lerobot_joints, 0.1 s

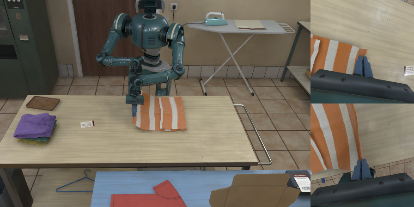R joints 58 4 -77 100 52 -104 60, 370 59 962, 13 -1 -99, 43 -90 7, 3. L joints 65 23 -65 68 -132 83 -115, 628 173 964, 31 7 -95, 43 -90 7, 3. Torso joints 491. Base. Camera 1833 802 2050, -75 -30 -59, -40 92 3
{"right_j1.pos": 57.9, "right_j2.pos": 4.0, "right_j3.pos": -76.8, "right_j4.pos": 99.8, "right_j5.pos": 51.6, "right_j6.pos": -104.4, "right_j7.pos": 60.2, "right_grip.pos": 3, "left_j1.pos": 64.6, "left_j2.pos": 22.7, "left_j3.pos": -64.6, "left_j4.pos": 67.8, "left_j5.pos": -132.0, "left_j6.pos": 82.5, "left_j7.pos": -114.5, "left_grip.pos": 2, "t1.pos": 491.1, "forward.pos": 0.0, "left.pos": 0.0, "turn_left.pos": 0.0}

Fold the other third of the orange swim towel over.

{"right_j1.pos": 57.9, "right_j2.pos": 3.9, "right_j3.pos": -76.9, "right_j4.pos": 99.7, "right_j5.pos": 51.6, "right_j6.pos": -104.6, "right_j7.pos": 60.3, "right_grip.pos": 1, "left_j1.pos": 64.5, "left_j2.pos": 22.9, "left_j3.pos": -64.5, "left_j4.pos": 68.0, "left_j5.pos": -132.0, "left_j6.pos": 82.5, "left_j7.pos": -114.5, "left_grip.pos": 1, "t1.pos": 491.1, "forward.pos": -1.0, "left.pos": 3.1, "turn_left.pos": 0.0}
